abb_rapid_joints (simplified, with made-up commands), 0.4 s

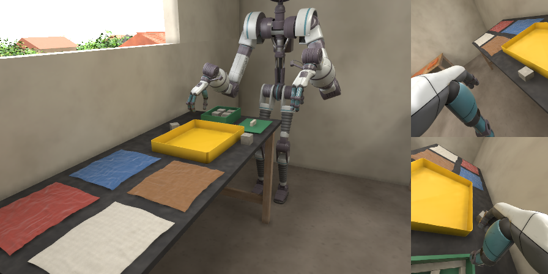R joints 25 12 -7 104 -3 -87 27, 697 -265 120, 2 -1 -100, 93 -36 2, 66, tips 21 15 153, 30 101 155, 6 101 155. L joints 33 25 -3 101 24 -88 8, 723 350 214, 0 0 -100, -100 0 0, 119, tips 21 13 152, 30 -130 154, 6 -130 154. Torso joints 569. Base. Camera 2142 700 565, -79 -50 -35, -53 85 -3
T_ROB_R: MoveAbsJ [24.8,12.1,-6.8,104.0,-3.2,-86.7,27.1], v10, fine, tool0;
T_ROB_R: g_MoveTo 65.9;
T_ROB_R: Set_thumb [21.2,14.9,153.1];
T_ROB_R: Set_index [29.6,101.4,154.7];
T_ROB_R: Set_middle [6.3,101.0,154.8];
T_ROB_L: MoveAbsJ [33.2,25.3,-3.2,100.9,24.1,-88.3,7.5], v10, fine, tool0;
T_ROB_L: g_MoveTo 119.0;
T_ROB_L: Set_thumb [21.4,13.5,151.9];
T_ROB_L: Set_index [30.0,-129.6,153.6];
T_ROB_L: Set_middle [5.8,-130.1,154.5];
Set_torso [569.3];
Set_base [0.0,0.0,0.0];

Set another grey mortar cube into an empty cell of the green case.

T_ROB_R: MoveAbsJ [32.8,12.8,-7.9,91.7,-6.2,-83.3,34.0], v200, fine, tool0;
T_ROB_R: g_MoveTo 65.8;
T_ROB_R: Set_thumb [21.3,14.9,153.1];
T_ROB_R: Set_index [29.5,100.7,154.9];
T_ROB_R: Set_middle [6.3,101.1,154.8];
T_ROB_L: MoveAbsJ [33.4,25.3,-3.2,101.0,24.2,-88.4,7.5], v10, fine, tool0;
Set_base [-0.1,-0.1,0.0];
